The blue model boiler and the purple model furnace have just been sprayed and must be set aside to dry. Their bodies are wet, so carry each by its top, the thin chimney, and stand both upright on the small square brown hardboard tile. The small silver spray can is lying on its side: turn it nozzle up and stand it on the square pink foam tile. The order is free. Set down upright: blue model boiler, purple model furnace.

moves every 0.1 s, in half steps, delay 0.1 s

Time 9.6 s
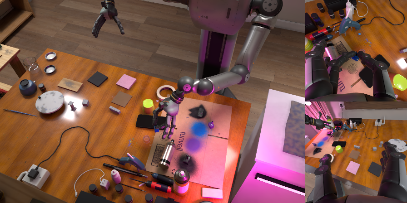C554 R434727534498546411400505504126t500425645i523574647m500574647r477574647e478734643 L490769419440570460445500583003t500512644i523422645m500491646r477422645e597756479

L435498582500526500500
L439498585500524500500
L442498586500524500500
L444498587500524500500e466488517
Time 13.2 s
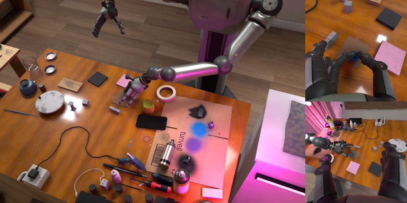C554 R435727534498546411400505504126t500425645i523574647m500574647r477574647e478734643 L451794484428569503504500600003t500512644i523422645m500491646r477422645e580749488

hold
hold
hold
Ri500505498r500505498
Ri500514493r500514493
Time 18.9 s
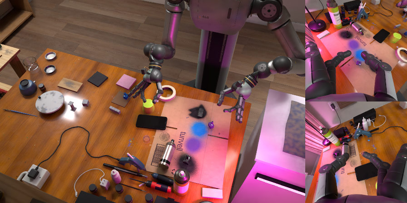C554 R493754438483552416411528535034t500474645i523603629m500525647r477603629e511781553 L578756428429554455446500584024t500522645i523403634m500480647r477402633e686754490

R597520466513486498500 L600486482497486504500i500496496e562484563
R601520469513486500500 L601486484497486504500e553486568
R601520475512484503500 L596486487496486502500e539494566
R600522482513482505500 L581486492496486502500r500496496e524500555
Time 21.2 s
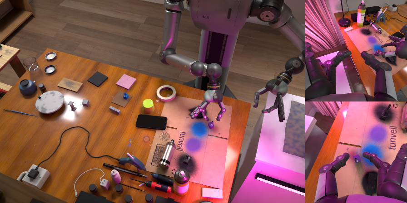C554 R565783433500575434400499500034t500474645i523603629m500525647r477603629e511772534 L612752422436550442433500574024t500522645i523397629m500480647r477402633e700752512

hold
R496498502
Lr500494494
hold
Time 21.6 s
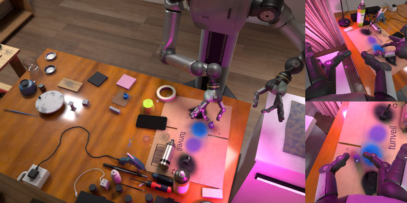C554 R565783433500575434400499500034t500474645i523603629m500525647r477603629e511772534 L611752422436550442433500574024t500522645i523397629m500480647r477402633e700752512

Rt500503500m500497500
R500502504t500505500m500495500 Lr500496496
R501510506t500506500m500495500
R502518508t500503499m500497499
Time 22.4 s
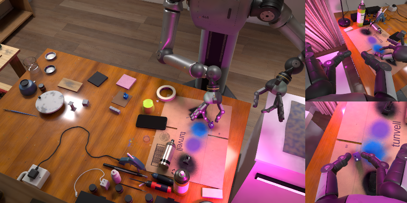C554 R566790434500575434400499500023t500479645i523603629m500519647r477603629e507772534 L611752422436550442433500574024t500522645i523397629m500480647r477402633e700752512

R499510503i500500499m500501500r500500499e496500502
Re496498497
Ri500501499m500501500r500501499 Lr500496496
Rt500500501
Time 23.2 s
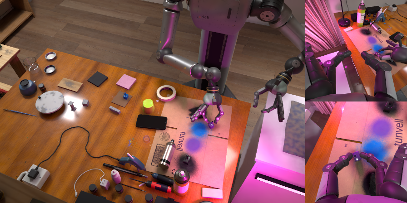C554 R566792434500575434400500500015t500483645i523601631m500516646r477601631e506772535 L611752422436550442433500574024t500522645i523397629m500480647r477402633e700752512

Rt500505500m500495500
Rt500505500m500495500
Rt500505500m500495500 Lr500496496
Rt500501499m500498499
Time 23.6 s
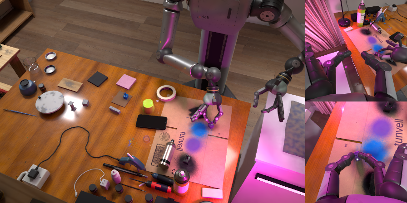C554 R566792434500575434400500500007t500488645i523600631m500512647r477600631e506772535 L611752422436550442433500574024t500522645i523397629m500480647r477401632e700752512

Rt500504498i500501499m500493497r500501499
Rt500507496i500497502m500488494r500497502
Rt500508496i500494505m500487494r500494505
R499498503t500508496i500493505r500493505 Lr500496496
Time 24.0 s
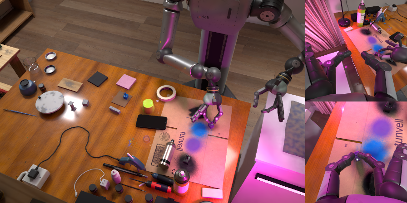C554 R566792434500575434400500500005t500489645i523597634m500511646r477597634e506772535 L611752422436550442433500574024t500522645i523397629m500480647r477402633e700752512

R499496503t500508497i500495504r500495504
R499492503i500496503m500487495r500496503
R499482503i500495503r500495503
R499474503i500497502r500497502 Lr500496496
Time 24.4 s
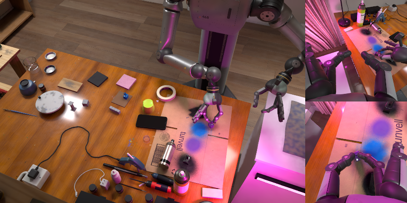C554 R566790434500575434400500500004t500489644i523590639m500510646r477590639e507772536 L611752422436550442433500574024t500522645i523397629m500480647r477402633e700752512

R499468503
R499466503i500497501r500497501
R501472502
R501484502 Lr500494494
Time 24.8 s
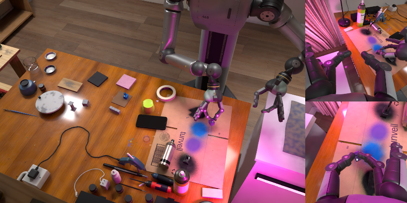C554 R566784434500575434400500500004t500489645i523585642m500510646r477585642e511773535 L611752422436550442433500574024t500522645i523397629m500480647r477402633e700752512

R499492503i500495502r500495502
Ri500494503r500494503 Lr500496496
Lr500496496
hold
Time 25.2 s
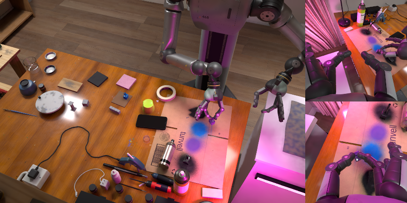C554 R566783434500575434400500500004t500489645i523580644m500510646r477580644e511773535 L611752422436550442433500574024t500522645i523397629m500480647r477402633e700752512

Ri500497501r500497501 Lr500496496
R498492501
R496484502
R490470503
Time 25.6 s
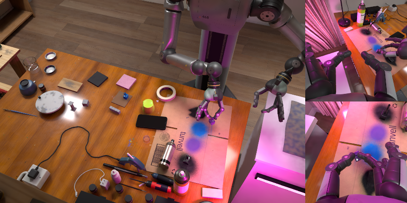C554 R565782434500575434400500500004t500489645i523577645m500510646r477577645e512773535 L611752422436550442433500574024t500522645i523397629m500480647r477402633e700752512

R480458501500504500500 Lr500496496
R460452499500510500500
R435454498500514500500
R413462500500518500500
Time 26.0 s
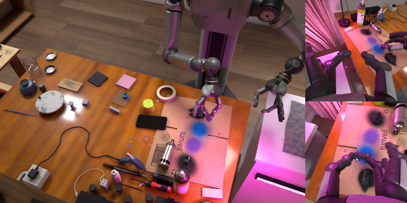C554 R557772433496575435400500506004t500489645i523577645m500510646r477577645e515774535 L611752422436550442433500574024t500522645i523397629m500480647r477402633e700752512

R401474501500522500500 Lr500496496
R393484505500524500500e476502510
R393492508500524500500e473502513
R393496514498524501500e467502518
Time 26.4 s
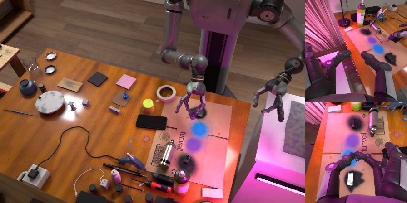C554 R534769434486576436403500523004t500489645i523577645m500510646r477577645e511775538 L611752422436550442433500574024t500522645i523397629m500480647r477402633e700752512

R392496517498524501500e463502520 Lr500496496
R395496522500524500500
R397498526501524502500
R397498530501524502500
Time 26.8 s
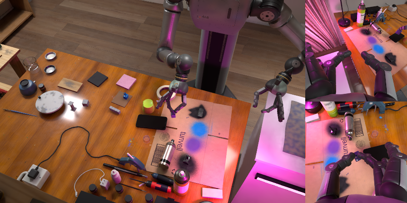C554 R511769438474576440408500540004t500489645i523577645m500510646r477577645e504775543 L611752422436550442433500574024t500522645i523397629m500480647r477403634e700752512

R397498534500524500500
R401498539498524501500 Lr500496496
R403496543498524501500
R405498546500524500500
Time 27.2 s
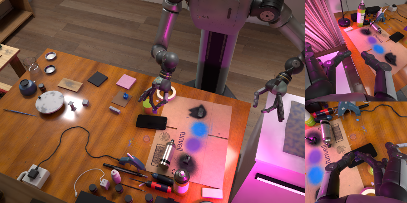C554 R489769446464575445417500555004t500489645i523577645m500510646r477577645e497776550 L611752422436550442433500574024t500522645i523397629m500480647r477403634e700752512

R406498550501524502500e477502531
R407498556501526502500 Lr500496497
R409498560500526500500
R411498563500526500500
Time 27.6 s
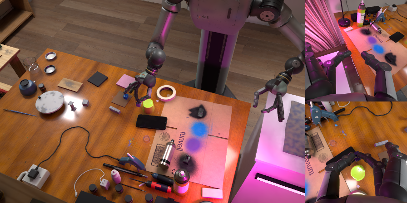C554 R471769456455576452427500568004t500489645i523577645m500510646r477577645e494776556 L611752422436550442433500574024t500522645i523397629m500480647r477402634e700752512

R413498569500526500500 Lr500496496
R419506571500526500500 Lr500496497
R425512570499524503500
R432526566501522502500e479498557
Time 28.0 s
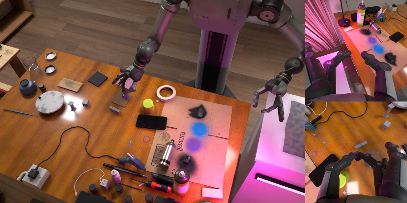C554 R453770470448576461441500581004t500489645i523577645m500510646r477577645e489777565 L611752422436550442433500574024t500522645i523397629m500480647r477399631e700752512

R445542560500520500500e482496560
R461552543500516500500e480492559
R477554527501510502500e478488551
R491542513e483490533
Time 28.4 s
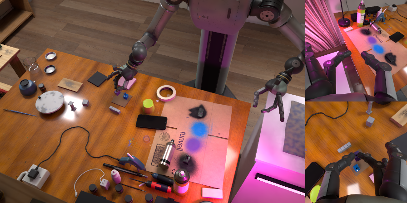C554 R442779481443576469452500588004t500489645i523577645m500510646r477577645e485776578 L611752422436550442433500574024t500522645i523397629m500480647r477397629e700752512

R496528506
R499514503
hold
hold
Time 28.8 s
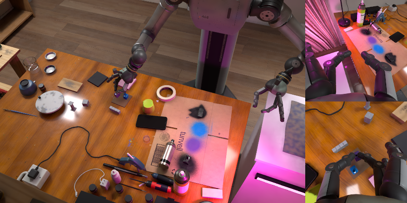C554 R441785483442575469453499588004t500489645i523577645m500510646r477577645e482774584 L611752422436550442433500574024t500522645i523397629m500480647r477397629e700752512

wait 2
R500502500
R499508498
R499518498
R501524497
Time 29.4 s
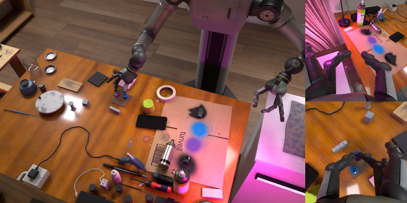C554 R441787482442575469453500588004t500489645i523577645m500510646r477577645e481774584 L611752422436550442433500574024t500522645i523397629m500480647r477397629e700752512

R499522498
R499516498
R500512500
R501508502
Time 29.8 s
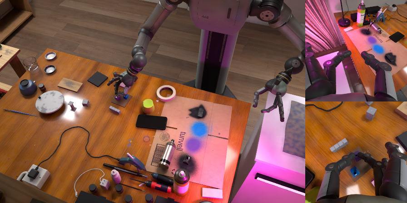C554 R441791481442576469453499588004t500489645i523577645m500510646r477577645e479772585 L611752422436550442433500574024t500522645i523397629m500480647r477397629e700752512

hold
hold
hold
Rt500504499m500493497
Rt500499500m500499500
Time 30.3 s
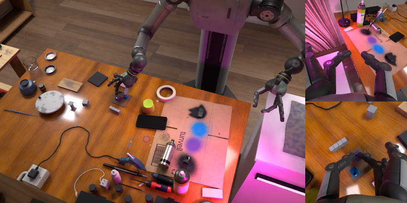C554 R441792481442576469453499588004t500489645i523577645m500510646r477577645e479772586 L611752422436550442433500574024t500522645i523397629m500480647r477397629e700752512

Rm500501500
hold
Rt500499500m500501500
Ri500502499m500501500r500502499
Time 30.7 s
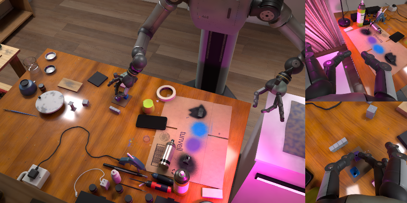C554 R441792481442576469453499588008t500487645i523577645m500512647r477577645e479772586 L611752422436550442433500574024t500522645i523397629m500480647r477397629e700752512

Rt500495500i500503499m500505500r500503499
Rt500492500i500514493m500508500r500514493
Ri500517491m500507500r500517491
Ri500516490r500516490
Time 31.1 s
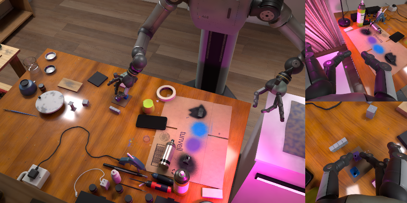C554 R441792481442576469453499588017t500482645i523585642m500517647r477585642e479772586 L611752422436550442433500574024t500522645i523397629m500480647r477397629e700752512

Ri500511492r500511492
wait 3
Rt500497501i500502498m500502500r500502498
Rt500484504i500496502m500515503r500496502
Rt500464505i500487508m500532504r500487508
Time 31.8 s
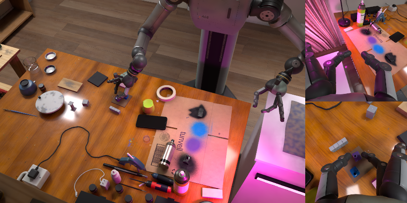C554 R441792481442576469453499588030t500476646i523594636m500523648r477594636e479772586 L611752422436550442433500574024t500522645i523397629m500480647r477397629e700752512

Rt500455501i500487507m500547500r500487507
Rt500460497i500486506r500485506
Rt500473495m500524495
Rt500485496m500512497
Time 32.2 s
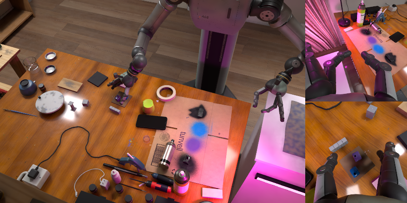C554 R441792481442576469453499588117t500433648i523575647m500567648r477574647e479772586 L611752422436550442433500574024t500522645i523397629m500480647r477397629e700752512

Rt500492497i500499499r500500499
hold
R501496502t500500499i500496500m500496500r500496500
R501488502t500505499i500493500m500491500r500492500
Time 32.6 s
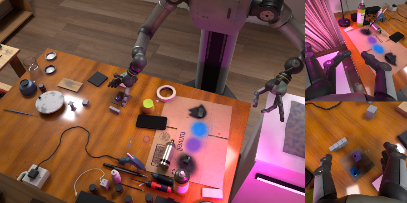C554 R441792481442576469453499588126t500426645i523574646m500574647r477574646e479772586 L611752422436550442433500574024t500522645i523397629m500480647r477397629e700752512

R500472500t500508499i500490500m500489499r500489500
R502454499t500510499i500490500m500490499r500489500e512510479
R506438490500498500500t500509500i500489500m500490500r500489500e517512463
R515428475499494498500t500508500i500489500m500490500r500489500e521512439
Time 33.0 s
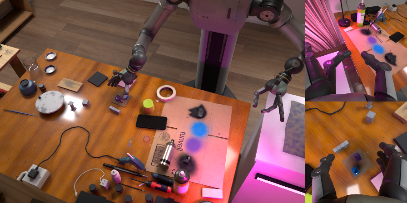C554 R442785481442576469452500588108t500435645i523562647m500561646r477561647e481773583 L611752422436550442433500574024t500522645i523397629m500480647r477397629e700752512

R527430454501490497500t500507500i500489500m500489500r500489500
R539446434503486496500t500507500i500489500m500490500r500490500
R546464420501482497500t500507500i500495500m500495500r500495500
R551478413501480497500t500508500i500495500m500496500r500496500
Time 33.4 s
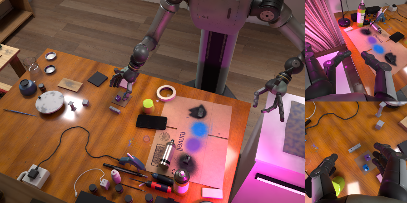C554 R448772469447577465445500583088t500443645i523550646m500549647r477549646e485775568 L611752422436550442433500574024t500522645i523397629m500480647r477397629e700752512

R555490411503478496500i500499500m500499500r500499500
R556496413503480496500t500501500i500496500m500497500r500496500
R557498412501480497500i500499500m500499500r500499500
R558500414501480497500t500502500i500499500
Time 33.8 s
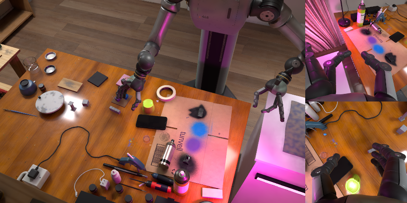C554 R460770449454579459433499574081t500448645i523547646m500547647r477546646e488772551 L611752422436550442433500574024t500522645i523397629m500480647r477397629e700752512

R561500415501480497500t500502500i500499500m500499500r500499500
R563498414501478497500t500506500i500498500m500498500r500498500
R564498416503478496500t500502500i500500501m500500501r500501500
R565498419503480496500t500503500i500501500m500501500r500501500
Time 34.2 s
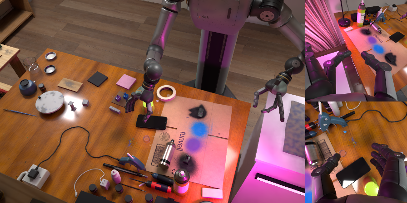C554 R474770429462580454422499562078t500450645i523545646m500545647r477545646e493768537 L611752422436550442433500574024t500522645i523397629m500480647r477397629e700752512

R564498422501482497500i500501500m500501500
R568498420501480497500
R568500420503480496500
R568504425503480496500
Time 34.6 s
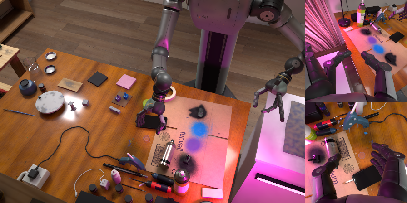C554 R491770409472583451413499549077t500452645i523546647m500546647r477546646e502758520 L611752422436550442433500574024t500522645i523397629m500480647r477397629e700752512

R569512427501480497500e529452446
R565522433501482497500
R553530448501486497500
R534538466499490498500
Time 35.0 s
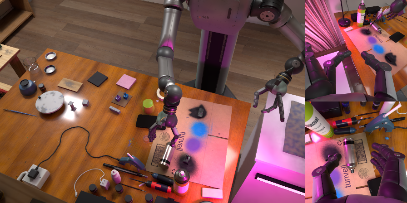C554 R504774395479584450408500538077t500452645i523546647m500546647r477546646e506751512 L611752422436550442433500574024t500522645i523397629m500480647r477397629e700752512

R518536482
R505526496500498500500
R501514502
hold
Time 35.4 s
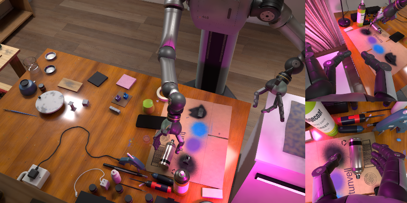C554 R507781391481584449406499535077t500452645i523546647m500546647r477546646e509748509 L611752422436550442433500574024t500522645i523397629m500480647r477397629e700752512

hold
hold
R500504504t500503500i500497500m500497500r500496500
R500510504t500502500i500499500m500499500r500498500
R501520506t500510499i500495500m500495500r500495500
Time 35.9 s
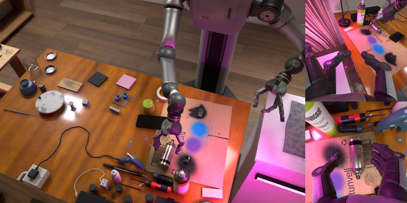C554 R508781391481584449406500535076t500452645i523546647m500546647r477546646e509748509 L611752422436550442433500574024t500522645i523397629m500480647r477397629e700752512

R499528507t500501500i500498500m500498500r500498500
R499536507500502500500t500503500i500497500m500497500r500497500
R500536504t500499500i500499500m500499500r500499500
R500536504
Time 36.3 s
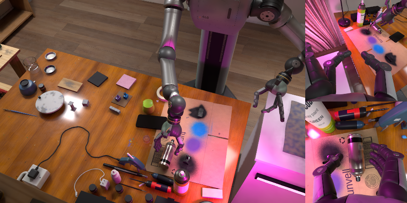C554 R508788392481584449406500535069t500457645i523543647m500543647r477542646e509750511 L611752422436550442433500574024t500522645i523397629m500480647r477397629e700752512

R499532503
R497522504
R497512504
R499502503
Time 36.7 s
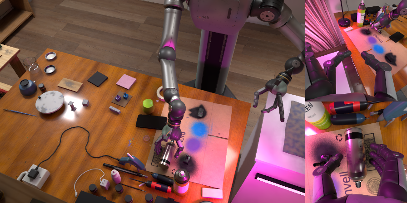C554 R508795392480584450407500536068t500457645i523542647m500542647r477542646e509751511 L611752422436550442433500574024t500522645i523397629m500480647r477397629e700752512

hold
Rt500502500i500498500m500498500r500498500
R499498503t500505500i500495500m500495500r500495500
hold
R499498503t500505500i500495500m500495500r500495500
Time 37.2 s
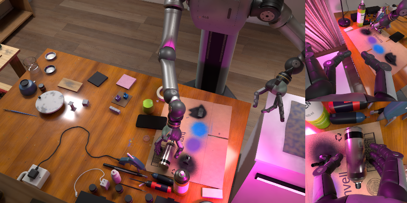C554 R508796392480584450407500536066t500458645i523541647m500541647r477540646e509751511 L611752422436550442433500574024t500522645i523397629m500480647r477397629e700752512

Rt500505500i500495500m500495500r500495500
Rt500505500i500495500m500495500r500495500
Rt500505500i500495500m500495500r500495500
Rt500505500i500495500m500495500r500495500
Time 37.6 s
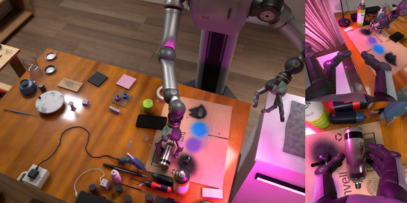C554 R508796392480584450407500536055t500463645i523535647m500535647r477535647e509751511 L611752422436550442433500574024t500522645i523397629m500480647r477397629e700752512

Rt500505500i500495500m500495500r500495500
Rt500501500i500495500m500499500r500495500
Ri500495500r500501500
Ri500495500r500501500
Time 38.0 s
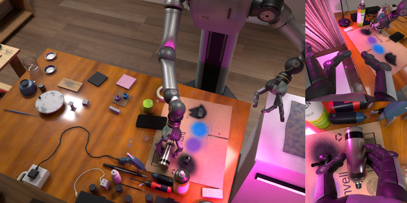C554 R508796392480584450407500536049t500465645i523529647m500532647r477531647e509751511 L611752422436550442433500574024t500522645i523397629m500480647r477397629e700752512

Ri500495500
Rt500509498i500496499m500495499r500494499
Rt500519495i500492498m500490498r500490498
Rt500526492i500488496m500487497r500486497
